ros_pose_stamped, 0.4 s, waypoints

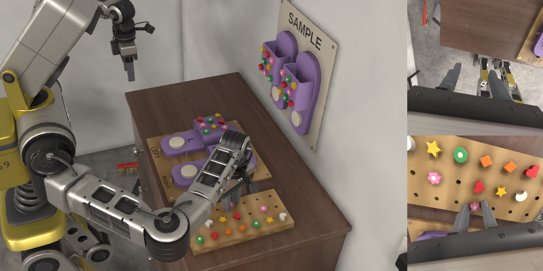R 460 -275 14, 0 0 -100, -93 -37 0, 25. L 333 252 140, 0 0 -100, -6 -100 0, 56. Base. Camera 100 -985 920, 28 71 -65, 93 -37 0
right_pose: {position: {x: 0.4598, y: -0.2751, z: 0.0143}, orientation: {x: 0.828, y: -0.561, z: 0.001, w: 0.000}}
right_gripper: {position: 0.0248}
left_pose: {position: {x: 0.3327, y: 0.2520, z: 0.1402}, orientation: {x: 1.000, y: -0.029, z: -0.001, w: 0.001}}
left_gripper: {position: 0.0558}
base: {forward: 0.0000, left: 0.0000, turn_left: 0.000}

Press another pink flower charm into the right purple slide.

right_pose: {position: {x: 0.4598, y: -0.2752, z: 0.0144}, orientation: {x: 0.828, y: -0.561, z: 0.001, w: 0.003}}
right_gripper: {position: 0.0000}
left_pose: {position: {x: 0.3327, y: 0.2521, z: 0.1401}, orientation: {x: 1.000, y: -0.029, z: -0.001, w: 0.001}}
